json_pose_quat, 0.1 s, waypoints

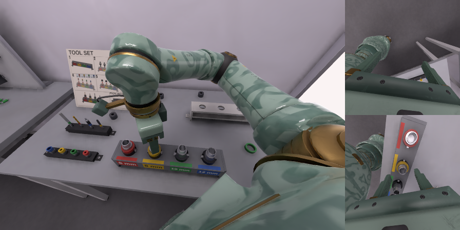R 345 -99 1024, 1 0 -100, 97 -22 1, 62. L 312 401 1113, 0 1 -100, 98 19 0, 110. Base. Head -34 46. Camera 159 -45 1311, 58 -39 -72, -56 -83 0
{"right": {"position": [0.345, -0.099, 1.024], "rotation": [0.000, 0.782, 0.624, 0.004], "gripper": 0.062}, "left": {"position": [0.312, 0.401, 1.113], "rotation": [0.002, -0.636, -0.772, -0.002], "gripper": 0.110}, "base": [0.000, 0.000, 0.000], "head": [-0.600, 0.799]}

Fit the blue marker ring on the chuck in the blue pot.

{"right": {"rotation": [0.000, 0.782, 0.624, 0.005]}, "left": {"position": [0.313, 0.401, 1.114]}, "base": [-0.008, -0.006, -0.033], "head": [-0.597, 0.800]}
